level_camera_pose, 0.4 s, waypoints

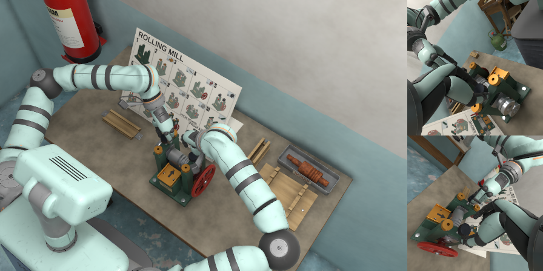R -42 1104 592, 0 100 0, -62 0 78, 31, tips 12 9 105, 12 70 106, 5 37 62. L -124 1128 655, 1 100 -1, -64 1 77, 13, tips 20 -22 104, 12 -57 106, 6 -38 53. Base. Camera 1335, -1 86 51, 100 1 0
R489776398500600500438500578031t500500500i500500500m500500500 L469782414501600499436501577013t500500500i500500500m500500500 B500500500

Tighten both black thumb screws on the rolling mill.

R490766396500600499439500579040t500494500i500506500 L469782414500600500437500578018t499505500i500494500m500500501
